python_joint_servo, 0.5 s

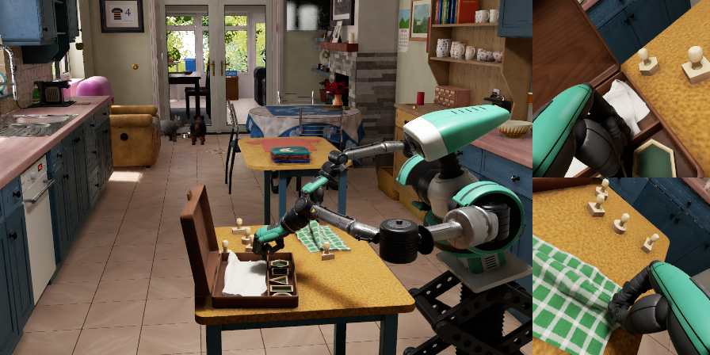R joints 72 115 -55 127 101 -46 11, 446 -387 70, 0 10 -99, 99 13 1, 0, tips 15 41 124, 24 47 125, 6 52 125, -10 43 56, -22 42 51. L joints 104 22 -87 85 54 -57 61, 668 -50 42, 11 -18 -98, -96 24 -15, 0, tips 21 -44 80, 17 -48 125, 6 -44 74, -10 -40 66, -22 -39 60. Torso joints 121. Base. Camera 881 1632 714, -13 -96 -24, -99 13 0
right.servo_j([1.264, 1.999, -0.967, 2.215, 1.767, -0.797, 0.194])
right.gripper.move(0.000)
right.move_thumb(0.015, 0.041, 0.124)
right.move_index(0.024, 0.047, 0.125)
right.move_middle(0.006, 0.052, 0.125)
right.move_ring(-0.010, 0.043, 0.056)
right.move_little(-0.022, 0.042, 0.051)
left.servo_j([1.816, 0.384, -1.520, 1.487, 0.939, -1.002, 1.062])
left.gripper.move(0.000)
left.move_thumb(0.021, -0.044, 0.080)
left.move_index(0.017, -0.048, 0.125)
left.move_middle(0.006, -0.044, 0.074)
left.move_ring(-0.010, -0.040, 0.066)
left.move_little(-0.022, -0.039, 0.060)
torso.move(0.121)
base.move(0.000, 0.000, 0.000)

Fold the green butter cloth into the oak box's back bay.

right.move_thumb(0.016, 0.053, 0.119)
right.move_index(0.022, 0.042, 0.123)
right.move_middle(0.006, 0.046, 0.122)
right.move_little(-0.021, 0.042, 0.051)
left.servo_j([1.781, 0.373, -1.535, 1.481, 0.892, -0.984, 1.085])
left.move_thumb(0.021, -0.044, 0.081)
left.move_index(0.017, -0.048, 0.124)
